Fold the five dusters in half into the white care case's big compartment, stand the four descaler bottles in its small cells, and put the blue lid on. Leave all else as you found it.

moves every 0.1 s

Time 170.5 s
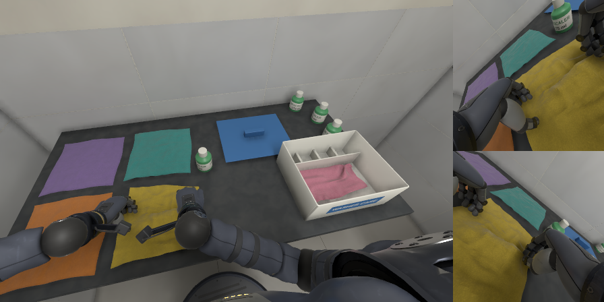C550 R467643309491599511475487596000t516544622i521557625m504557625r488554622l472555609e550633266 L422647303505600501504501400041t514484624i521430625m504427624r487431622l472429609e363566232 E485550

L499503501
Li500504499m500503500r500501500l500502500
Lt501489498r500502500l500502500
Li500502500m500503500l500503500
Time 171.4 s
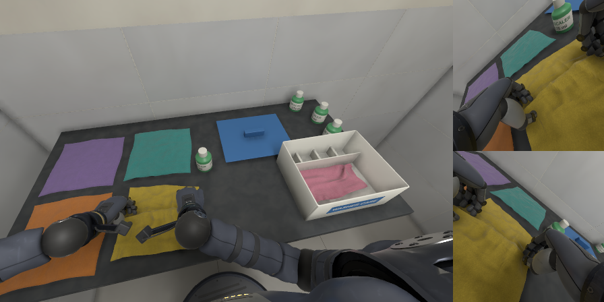C550 R467643309491599511475487596000t516544622i521557625m504557625r488554622l472555609e550633266 L422648304505600502504502400023t516471623i521435625m504432624r487437622l472434609e363566232 E485550

L500505499501500500500t500500501i500501500r500502500
Lt500496499i500503499m500502500
Lt500493499i500505499m500503500
Lt500492498i500505499r500501500l500501500
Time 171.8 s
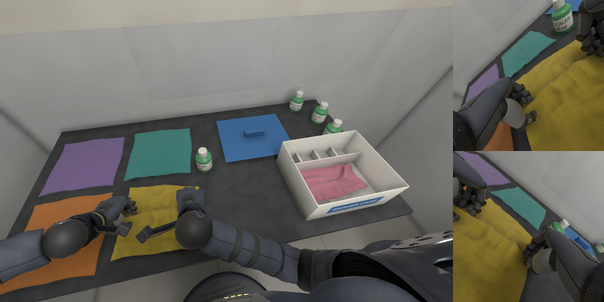C550 R467643309491599511475487596000t516544622i521557625m504557625r488554622l472555609e550633266 L422648304505600504504503400021t515471623i521438624m504432625r488438622l472436609e363567232 E485550

L500504499
Lm500504499r500501500l500501500
L500504498t500498500i500501500m500504500r500502500l500502500
Lt500503501i500499500m500503500
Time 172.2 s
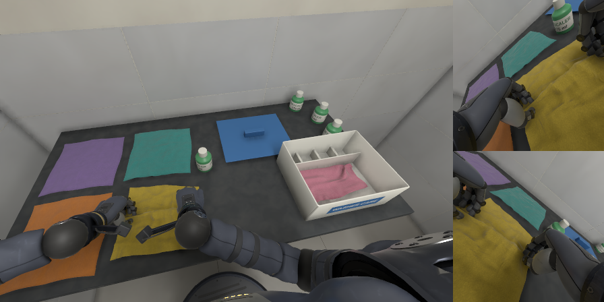C550 R467643309491599511475487596000t516544622i521557625m504557625r488554622l472555609e550633265 L422648304505600504504504400011t516464622i521441624m504434624r488440622l472438609e363567232 E485550

L500504497500500500500t500504502i500499501
L500505497504499500500t500505502i500498501r500501500l500501500
L500505496507499500500t500502501i500500501
L499505496505500500500t501497500i500503500m500503500r500501500l500501500
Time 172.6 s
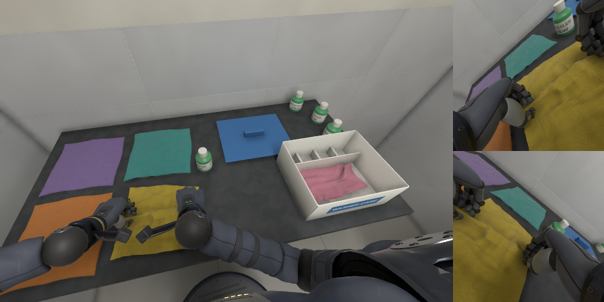C550 R467643309491599511475487596000t516544622i521557625m504557625r488554622l472555609e550633266 L422648304504599510505510401011t515464622i521439625m504436624r488441622l472439609e363568230 E485550

L499504498502500500500t501497500i500505499m500503500r500502500l500502500
Lt500497500m500503500
L500504501i500504499m500503500r500502500l500502500
Lt500497499r500502500
Li500503499m500503499r500502500l500502500
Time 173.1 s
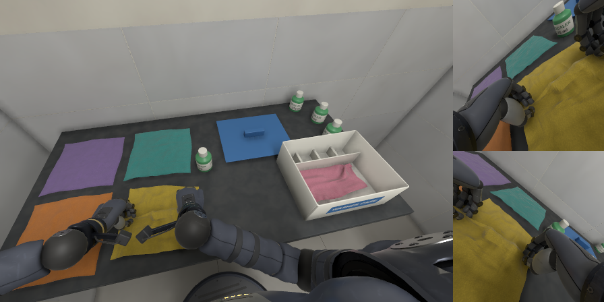C550 R467643309491599511475487596000t516544622i521557625m504557625r488554622l472555609e550633266 L422648303504599512505512401004t515461622i521444624m504440625r488444622l472442609e363568229 E485550

Lt500498500i500502500
Lm500502500
L499503501t500499500i500501500
L499502501t501497499i500502499m500501500r500501500l501501500
Lt501494499i500503499m500502500r500502500
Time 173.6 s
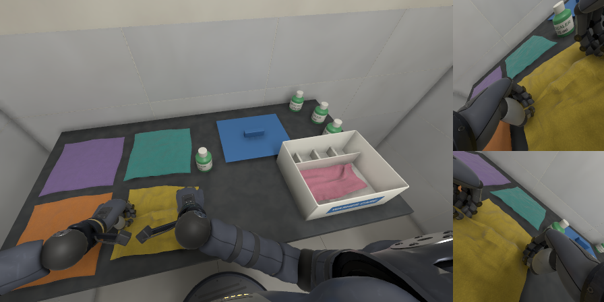C550 R467643309491599511475487596000t516544622i521557625m504557625r488554622l472555609e550633266 L422648303504599512505512401002t515461622i521445624m504442624r488445622l472443609e363568229 E485550

Ll500501500
hold
Lt500494498i499504499m500502499r500501500l500502500
Li499505499r500501500
hold
Lm500501500r500501500
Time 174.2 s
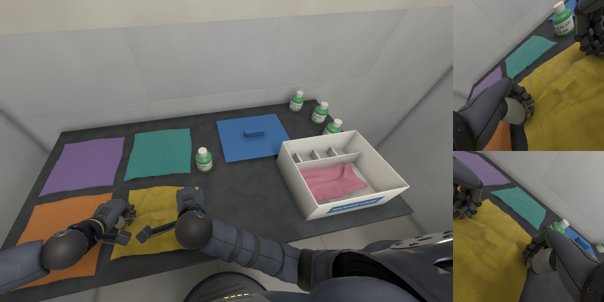C550 R467643309491599511475487596000t516544622i521557625m504557625r488554622l472555609e550633266 L422648303504599512505512401000t515459622i521446625m504445624r488448622l473446609e363568229 E485550

Lt501494498l500501500
L499500500i500505498
L499499500r500501500
L500497500m500501500
L500494500
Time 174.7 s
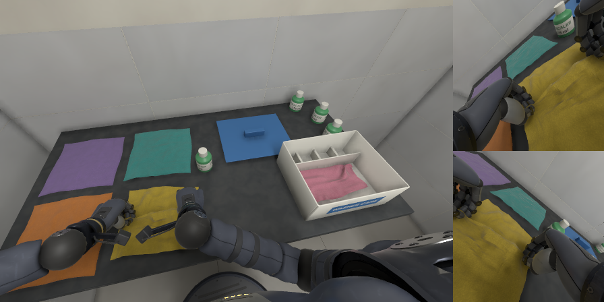C550 R467643309491599511475487596000t516544622i521557625m504557625r488554622l472555609e550633265 L422647303504599512505511401000t516459622i521446625m504445624r488449622l472446609e363568228 E485550

Rm500499499 L500491500
R500499500 L500490500t501494498
R500495500 L501489500
R500490500 L500487500
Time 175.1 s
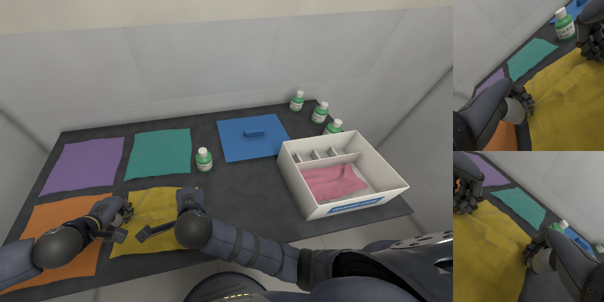C550 R467642309491599511475487596000t516544622i521557625m504557624r488554622l472555609e550633266 L423642303504599512505512401000t516459622i521445625m504446624r488449622l472446609e362566227 E485550

R500486500 L500485500
R500485500 L500484500
R500485500 L501484500i499506498
R500486500 L500486500
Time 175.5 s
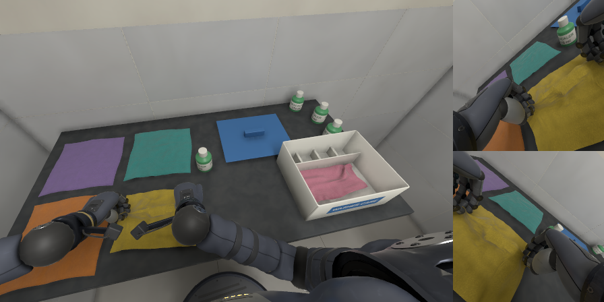C550 R467636309491599511475487596000t516544622i521557625m504557624r488554622l472555609e547632267 L423636303504599512505512401000t516459622i521445625m504446624r488449622l472446609e362564225 E485550

R500489500 L500489500
R500492500 L500493500t501493498i500506498
R500496500 L500496500l500501500
hold
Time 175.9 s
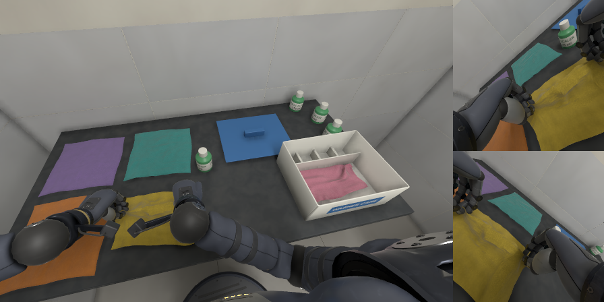C550 R467633309491599511475487596000t516544622i521557625m504557624r488554622l472555609e545632268 L422633303504599512505512401000t516459622i521445625m504446624r488449622l472447609e362562224 E485550

Lm500501500r500501500
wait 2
R500496503 L500496503
R500491506499499499500 L499491506
R499485510 L498485509499500500500
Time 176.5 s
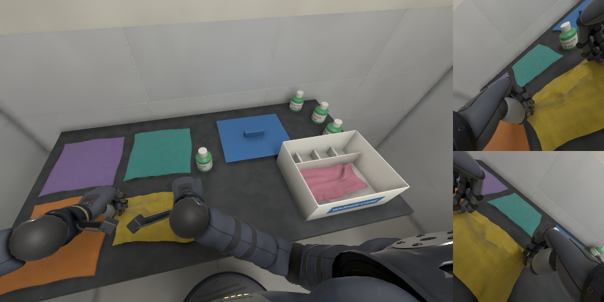C550 R467631310491599510474488596000t516544622i521557625m504557624r488554622l472555609e544631269 L422631304504599512505512401000t516459622i521445625m504446624r488450622l472447609e362562225 E485550

R500481514499499498500 L498481512
R501476518498498497500e487490527 L500476516498500501500
R503472521498497497500e491485539 L501472517
R506471522499496498500e494484537 L504470516499500502500e501488516
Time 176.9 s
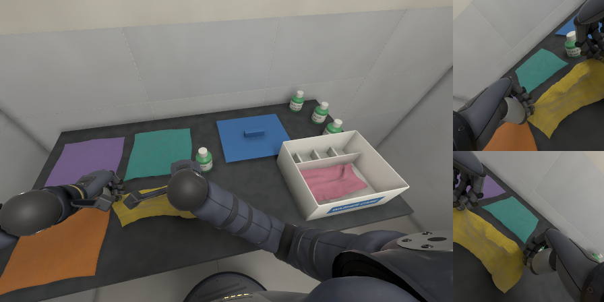C550 R468620318494600508470491595000t516544622i521557625m504557624r488554622l472555609e539627280 L422620311503599509505509401000t516459622i521445625m504446624r488450622l472447609e362559229 E485550

R509471522500496499500e495486528 L507470514e501488517
R513471521501496499500 L512471511i499507498
R516472520501495499500 L515473510500499501500
R518475519501494500500e513485528 L518475510501497502500
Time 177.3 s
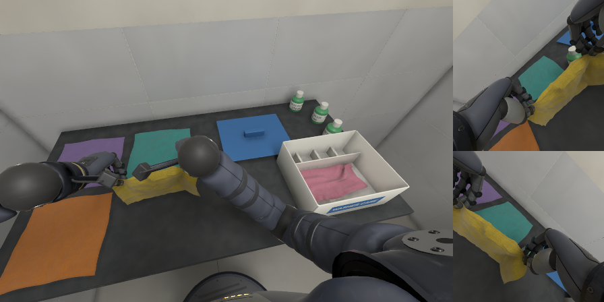C550 R473608327495600508463491593000t516544622i521557625m504557624r488554622l472555609e538622290 L428608316501600509505509401000t516459623i521445625m504447624r488450622l472447609e363555237 E485550

R521477520502494500500e525481535 L521476511502497501500t500492498m500501500l500501500
R524478521502494500500e532478536 L524477512502497501500r500501500
R526478520502494500500e534477531 L525478512501496501500i500508497
R527479519502494500500e532482522 L526480511501495501500t501492497m500502499l500501500
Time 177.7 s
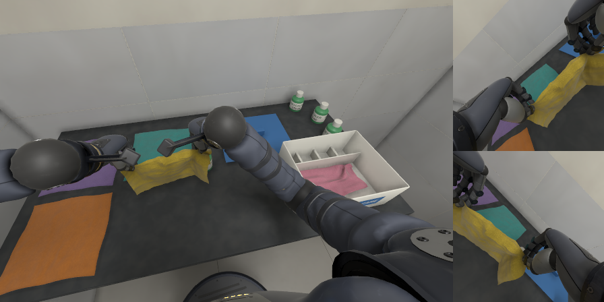C550 R482598335494599511455488589000t516544622i521557625m504556624r488554622l472555609e549613304 L438598321499599512510512401000t516458623i521445626m504447624r488450622l472448609e367551251 E485550

R527481519502493500500 L528482511502495501500r500501500
R528484519502493500500 L529483512502496501500i499509497
R530486519502493500500 L530485512502496501500t500492497e526490539
R532488519502492500500 L532488512502495502500e530488540
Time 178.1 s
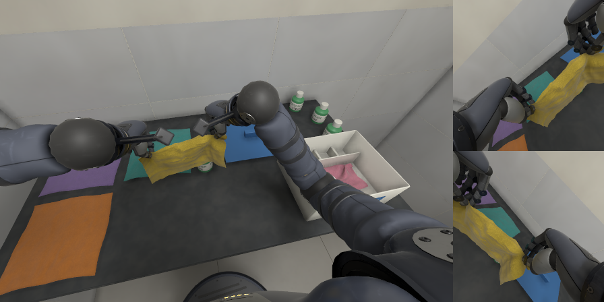C550 R492592342493599513447486584000t516544622i521557625m504556624r488554622l472555609e560609308 L449592325498599514515514402000t516458623i521445626m504447624r488451622l472449609e377547268 E485550

R533491520502492500500 L534490512502495502500
R534493520503492500500 L536492512502495502500
R534493520503492500500 L536492511502495501500
R533494519502492500500 L535494509501494501500
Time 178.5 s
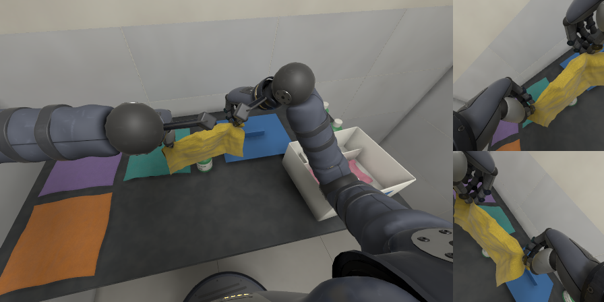C550 R507587351491598515436482575000t516544622i521557625m504556624r488554622l472555609e572606308 L465587331494598517523518404000t516458623i521445626m504447624r488451622l472449609e391544284 E485550

R533494518502492501500 L536494508501494502500e542493529
R533495518502492501500 L537494507502495502500e544488525
R533495518502492501500 L538495507502495502500e544480520
R532496517502492500500 L537496506501495501500e546478516
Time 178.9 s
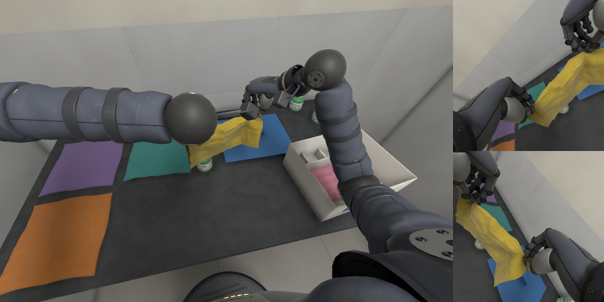C550 R520585358488598517428480566000t516544622i521557625m504556624r488554622l472555609e582604305 L480585334490598518529520407000t516458623i521445626m504447624r488451622l472449609e409538294 E485550

R532497516502493500500 L536496505501494501500e546475512
R531497516502493501500 L536497505502494501500e547478509
R532498515502492501500 L537498505502495502500e547487508
R532499515502492501500 L538498504501495502500e546496507
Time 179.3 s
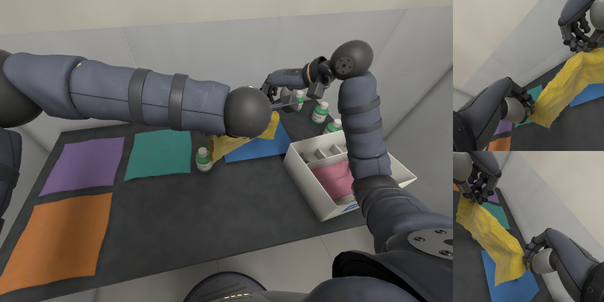C550 R533584364485597518420477556000t516544622i521557625m504556624r488554622l472555609e590602303 L496583336486597519536523410000t516458623i521445626m504447624r488451622l472449609e429530299 E485550

R531499515502493500500 L537499504501495501500e545500505
R527500513502494500500 L532500503501495501500e539500502
R523500510502495500500 L526500502501496501500e532503501
R518501507501496500500 L519500501501497500500e524503500
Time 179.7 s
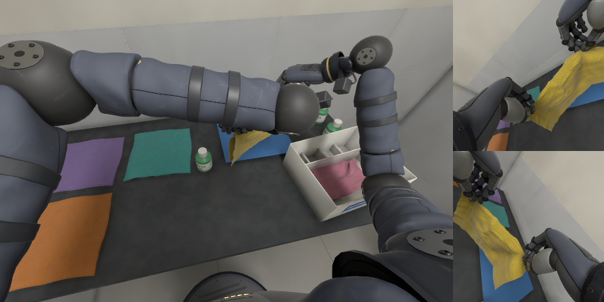C550 R543583369482597519416475548000t516544622i521557625m504556624r488554622l472555609e594600302 L508583337483597519542524412000t516458623i521445626m504447624r488451622l472449609e446530300 E485550

R513501506500497500500 L514501501501498500500
R507501504500499500500
L501501500
hold
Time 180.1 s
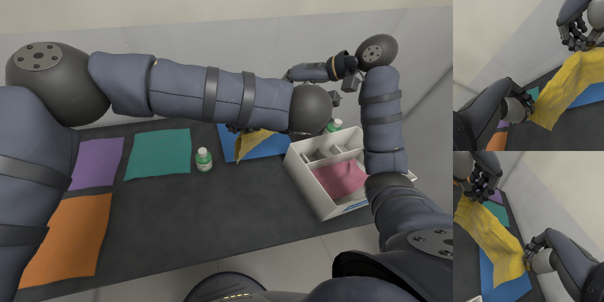C550 R545583370482596519415475546000t517544622i521558625m504556624r488554622l472555609e595599301 L511583337482597519543525413000t516458623i521445626m504447624r488451622l472449609e451530299 E485550

hold
hold
hold
hold
B500500493
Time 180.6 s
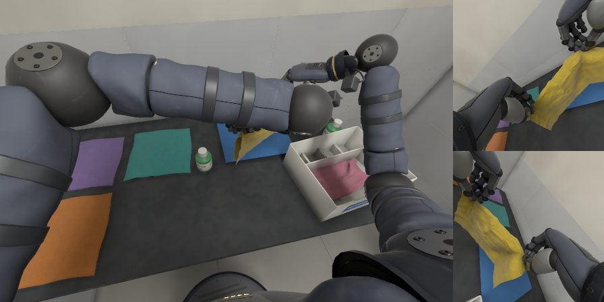C550 R545583370482596519415475546000t517544622i521558625m504556624r488554622l472555609e595599301 L511583337482597519543525413000t516458623i521445626m504447624r488451622l472449609e451530299 E485550

B500500480
R502501500 L500501499 B500500464
L502501499 B500500451
B500500440
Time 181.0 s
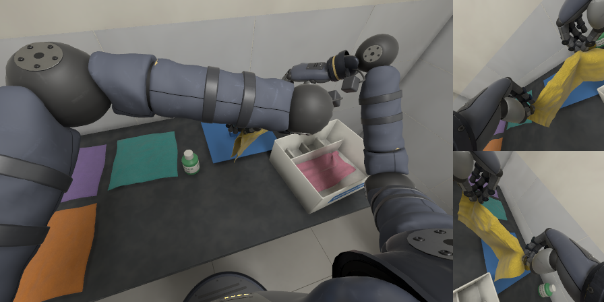C550 R546583370482597519415475546000t517544622i521558625m504556624r488554622l472555609e593599303 L511583337483597519543525413000t516458623i521445626m504447624r488451622l472449609e449530298 E485550

R503501501 L501501499 B500500432
R502501500 B500500427
B500500425
B500500425
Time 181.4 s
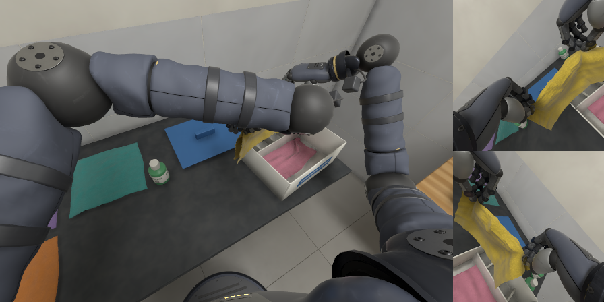C550 R546583370482596519415475546000t517544622i521558625m504556624r488554622l472555609e595599301 L512583337482597519543525413000t516458623i521445626m504447624r488451622l472449609e451530299 E485550

B500500429
B500500436
B500500445
R499502501 B500500456
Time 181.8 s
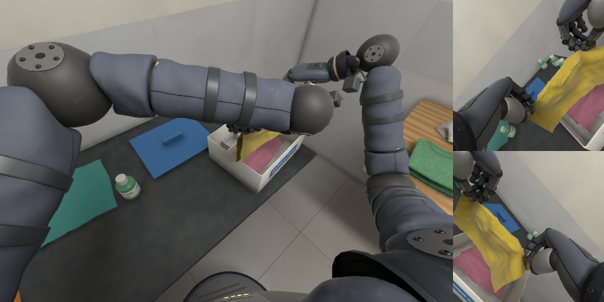C550 R546583370481596519415475546000t517544622i521558625m504556624r488554622l472555609e594599303 L512583337482597519543525413000t516458623i521445626m504447624r488451622l472449609e450530299 E485550

B500500470
B500500485
R497501502 L497501500
hold
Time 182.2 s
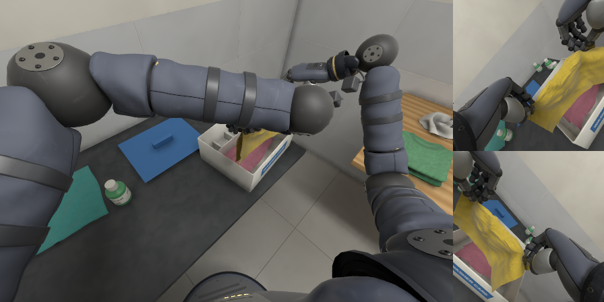C550 R545583370482596519415475546000t517544622i521558625m504556624r488554622l472555609e595599301 L511583337482596519543525413000t516458623i521445626m504447624r488451622l472449609e451530300 E485550

R499501501
hold
hold
L499501500
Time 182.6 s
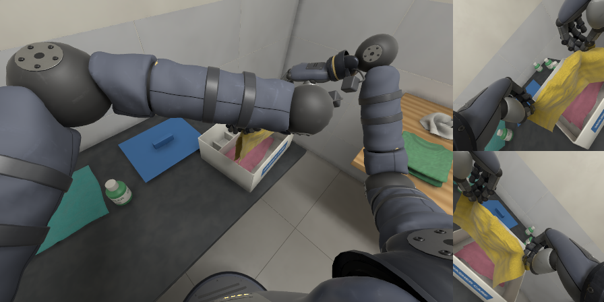C550 R545583370482596519415475546000t517544622i521558625m504556624r488554622l472555609e595599302 L511583337482597519543525413000t516458623i521445626m504447624r488451622l472449609e451530300 E485550

hold
hold
hold
R500500500500500500500 L500500500
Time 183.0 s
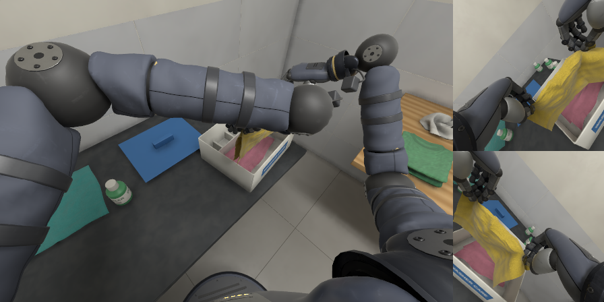C550 R546583370482596519415475546000t517544622i521558625m504556624r488554622l472555609e595599301 L511583337482597519543525413000t516458623i521445626m504447624r488451622l472449609e451530300 E485550

hold
hold
hold
hold
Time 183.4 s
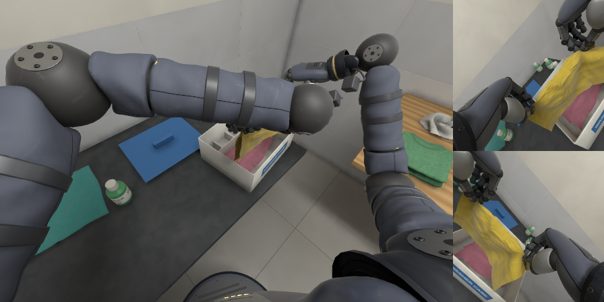C550 R545583370481596519415475546000t517544622i521558625m504556624r488554622l472555609e595599302 L511582337482597519543525413000t516458623i521445626m504447624r488451622l472449609e451530300 E485550

hold
hold
hold
hold
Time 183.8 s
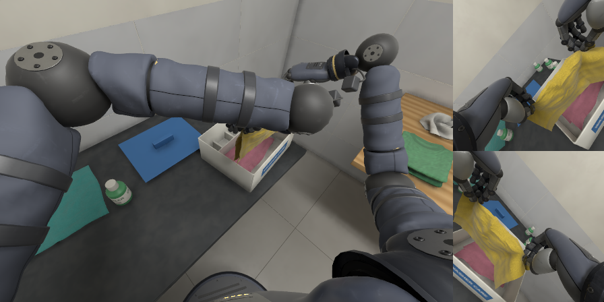C550 R545583370481596519415475546000t517544622i521558625m504556624r488554622l472555609e595599302 L511582337482597519543525413000t516458623i521445626m504447624r488451622l472449609e451530300 E485550

hold
hold
hold
hold
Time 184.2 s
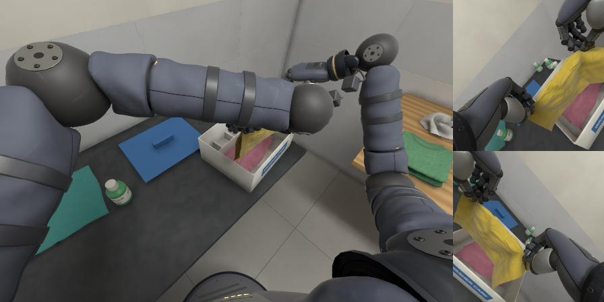C550 R545583370481596519415475546000t517544622i521558625m504556624r488554622l472555609e595599302 L511582337482597519543525413000t516458623i521445626m504447624r488451622l472449609e451530300 E485550

hold
hold
hold
hold
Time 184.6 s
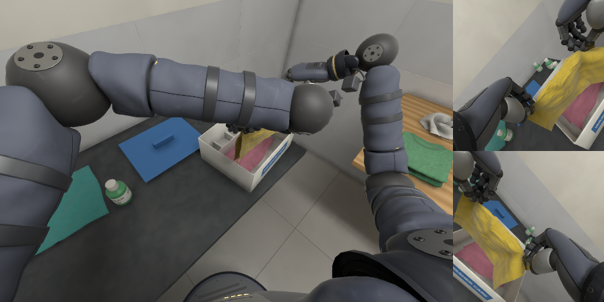C550 R545583370481596519415475546000t517544622i521558625m504556624r488554622l472555609e595599302 L511582337482597519543525413000t516458623i521445626m504447624r488451622l472449609e451530300 E485550

hold
hold
B500500499
B500500490
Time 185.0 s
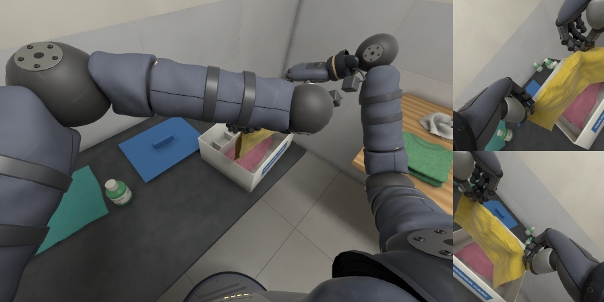C550 R545583370481596519415475546000t517544622i521558625m504556624r488554622l472555609e595599302 L511582337482597519543525413000t516458623i521445626m504447624r488451622l472449609e451530299 E485550

B500500475
R502501500 L501501499 B500500465
B500500468
B500500483
